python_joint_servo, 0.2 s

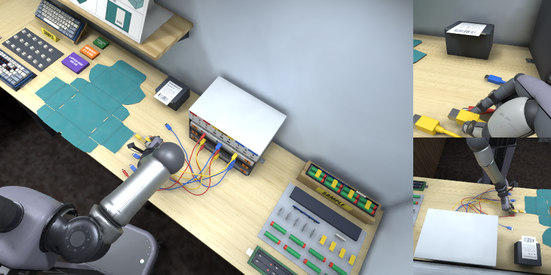R joints 96 22 24 103 -14 50 25, 517 -54 27, 30 63 -71, 90 -44 0, 4, tips 12 25 105, 14 46 106, 5 37 55, -8 34 49. Torso joints 834. Base. Camera 81 -424 1130, 44 12 -89, 36 -93 5
arm.servo_j([1.675, 0.384, 0.416, 1.797, -0.250, 0.872, 0.440])
arm.gripper.move(0.004)
arm.move_thumb(0.012, 0.025, 0.105)
arm.move_index(0.014, 0.046, 0.106)
arm.move_middle(0.005, 0.037, 0.055)
arm.move_ring(-0.008, 0.034, 0.049)
torso.move(0.834)
base.move(0.000, 0.000, 0.000)

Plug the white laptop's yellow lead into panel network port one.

arm.servo_j([1.705, 0.391, 0.412, 1.826, -0.238, 0.870, 0.432])
arm.gripper.move(0.000)
arm.move_thumb(0.015, 0.050, 0.095)
arm.move_index(0.018, 0.023, 0.094)
arm.move_middle(0.005, 0.037, 0.053)
arm.move_ring(-0.008, 0.035, 0.048)
